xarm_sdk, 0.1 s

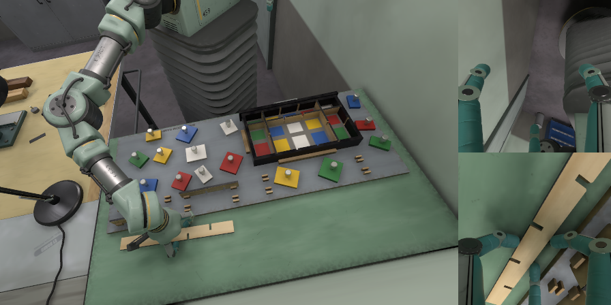R 427 -604 4, 0 0 -100, -74 67 0, 51, tips 0 -33 135, 29 17 134, -29 17 135. L 263 158 353, -12 39 -91, 4 -92 -39, 142, tips 0 82 147, 71 -41 147, -71 -41 147. Base. Camera 690 -552 679, -41 33 -85, 75 65 -11
right.set_servo_cartesian([426.6, -604.5, 4.5, 179.9, 0.1, -132.0])
right.set_gripper_position(307)
right.move_thumb(0.0, -33.4, 134.9)
right.move_index(28.9, 17.4, 134.4)
right.move_middle(-29.0, 17.1, 134.8)
left.set_servo_cartesian([263.5, 158.0, 353.3, -156.7, 5.1, 5.0])
left.set_gripper_position(850)
left.move_thumb(0.0, 82.0, 146.6)
left.move_index(71.1, -41.0, 146.5)
left.move_middle(-71.1, -41.0, 146.5)
base.move(0.0, 0.0, 0.0)

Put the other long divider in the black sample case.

right.set_servo_cartesian([426.5, -604.7, 0.7, 180.0, 0.1, -132.0])
right.move_thumb(0.0, -33.3, 134.1)
right.move_index(29.1, 17.4, 134.3)
right.move_middle(-28.7, 17.2, 134.2)
left.set_servo_cartesian([263.6, 158.0, 353.2, -156.7, 5.1, 4.9])
